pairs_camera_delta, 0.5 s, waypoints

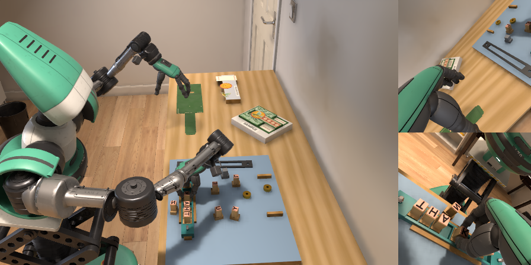R -39 201 1191, 1 82 57, -100 2 -2, 5, tips 15 33 124, 16 61 125, 7 45 62, -10 43 56, -22 41 51. L -106 -150 1408, 4 82 57, -98 -9 20, 96, tips 15 12 123, 21 -106 124, 4 -106 125, -13 -107 122, -28 -104 102. Base. Camera 899, -3 -82 -56

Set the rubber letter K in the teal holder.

R: position x=+0 y=+0 z=+0 grip=+5 thumb thumb_x=+0 thumb_y=-3 thumb_z=+0 index index_x=+0 index_y=+3 index_z=+0 middle middle_x=+0 middle_y=+0 middle_z=+0 ring ring_x=+0 ring_y=-1 ring_z=+0 little little_x=+1 little_y=-1 little_z=+1 | L: position x=+0 y=+0 z=+0 | base forward=+0 left=+0 turn_left=+0.0
